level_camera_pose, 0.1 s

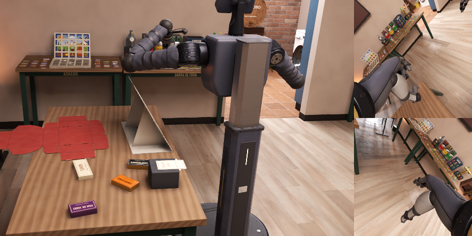R 507 607 2441, -3 100 2, -70 -4 72, 96, tips 15 -12 123, 21 106 124, 4 106 125, -13 107 122, -28 104 102. L -14 447 2216, 2 100 4, -14 4 -99, 30, tips 16 -16 107, 16 -78 107, 6 -44 74, -10 -40 66, -21 -39 59. Base. Camera 790, 2 35 94, 100 -5 0
R627652860497600502430496572096t500500500i500500500m500500500r500500500l500500500 L497612804502600504486504401030t500500500i500500500m500500500r500500500l500500500 B500500500

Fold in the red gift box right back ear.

R626652860497600502430496572096 L496612804 B513500532
